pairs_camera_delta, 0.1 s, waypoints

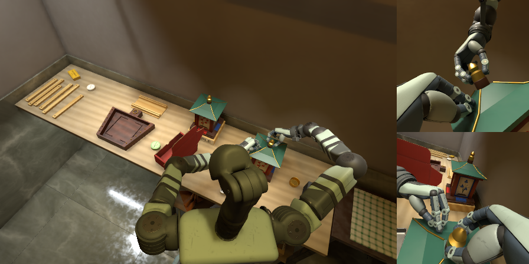R 370 54 1201, -45 73 51, -55 -68 49, 22, tips 13 20 105, 20 54 105, 5 56 105, -9 34 55. L 313 78 1229, 75 23 62, -43 88 20, 0, tips 13 -38 104, 20 -42 105, 4 -38 105, -8 -34 52. Base. Camera 1204, 3 -61 -79

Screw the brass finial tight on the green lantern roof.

R: position x=+0 y=+0 z=+0 rotation rx=-0.4 ry=+0.2 rz=-0.1 grip=-18 thumb thumb_x=+2 thumb_y=+25 thumb_z=-8 index index_x=-1 index_y=-8 index_z=-3 middle middle_x=+0 middle_y=-8 middle_z=-4 ring ring_x=+0 ring_y=+0 ring_z=-2 | L: position x=+0 y=+3 z=+2 rotation rx=-0.2 ry=-0.2 rz=+0.2 thumb thumb_x=+1 thumb_y=-5 thumb_z=-1 index index_x=-1 index_y=+4 index_z=-1 middle middle_x=+0 middle_y=+4 middle_z=-2 ring ring_x=+0 ring_y=+0 ring_z=+0 | base forward=+0 left=+0 turn_left=+0.0
